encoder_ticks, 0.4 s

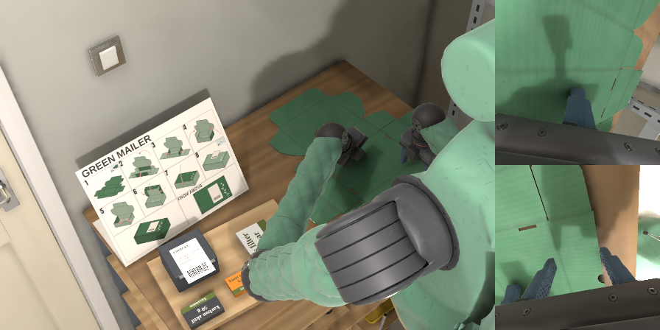R joints -6 10 2 111 12 -101 82, 565 -329 38, 7 2 -100, -98 -17 -7, 70. L joints 31 6 -59 75 50 -54 54, 707 -247 15, 11 -61 -78, 10 -78 62, 0. Torso joints 917. Base. Camera -336 614 1515, 60 -28 -75, -49 -87 -7
1985,2167,2070,3307,2181,899,2986,70,2403,2116,1374,2901,2613,1435,2660,0,917,0,0,2048

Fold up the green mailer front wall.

1976,2165,2068,3285,2175,925,2982,70,2401,2110,1369,2881,2613,1433,2657,5,916,0,0,2048
